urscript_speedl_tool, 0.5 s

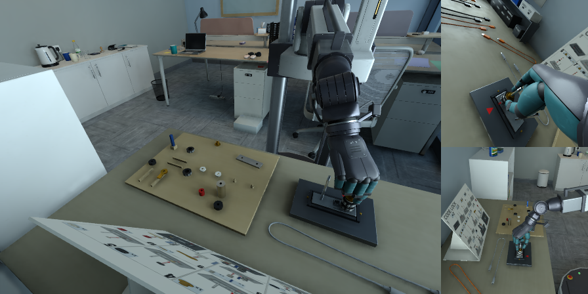R 279 368 306, 9 100 0, 4 -1 -100, 6, tips 15 30 122, 15 69 123, 7 34 79, -9 30 74, -18 32 65. Base. Camera 443, -3 59 81, 100 6 0

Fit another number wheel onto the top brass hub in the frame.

speedl(in_tool([0.002, 0.000, -0.018, 0.00, 0.00, 0.00]), a=5)
rq_move(235)
set_thumb([0.000, 0.000, 0.000])
set_index([0.000, -0.003, 0.000])
set_middle([-0.002, 0.002, 0.010])
set_ring([0.000, 0.002, 0.005])
set_little([0.000, 0.000, 0.010])
set_base([0.000, 0.000, 0.000])
